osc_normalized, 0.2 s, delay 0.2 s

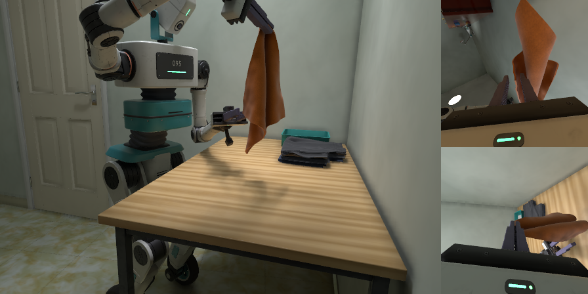R 563 -41 1275, 13 90 -42, -6 -42 -91, 3. L 495 -52 1023, 78 -56 27, 59 81 0, 32. Base. Camera 997 -857 1120, -58 79 -22, 80 59 2

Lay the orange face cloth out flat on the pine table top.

[0.000, 0.000, 0.000, 0.000, 0.000, 0.000, 1.00, 0.000, 0.000, 0.000, 0.000, 0.000, 0.000, 0.76, 0.000, 0.000, 0.000]
